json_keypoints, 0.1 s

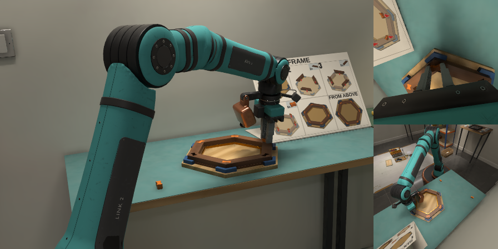R 670 -544 50, 15 4 -99, -96 -22 -16, 23. Camera -580 -197 455, 96 -7 -26, -9 -99 -6
{"arm": {"points": [651.3, -549.0, 168.5, 690.4, -539.4, 53.4, 648.8, -549.0, 46.6]}}

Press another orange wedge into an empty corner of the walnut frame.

{"arm": {"points": [650.9, -548.2, 167.9, 697.3, -537.7, 53.9, 641.3, -550.8, 44.8]}}
